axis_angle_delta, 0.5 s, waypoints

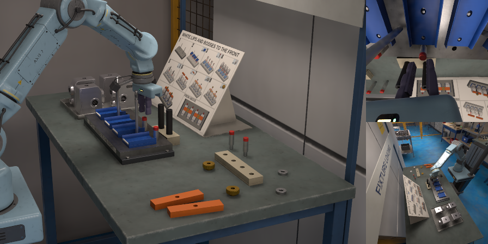R 585 256 104, 1 0 -100, -26 96 0, 22. Base. Camera -53 -1456 707, 39 86 -33, 91 -41 0

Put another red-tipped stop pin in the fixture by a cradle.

position: 6.5 -5.3 5.8; rotation: 0.22 -0.97 0.00 5.8; gripper: 2.8
base: 0.0 0.0 0.0
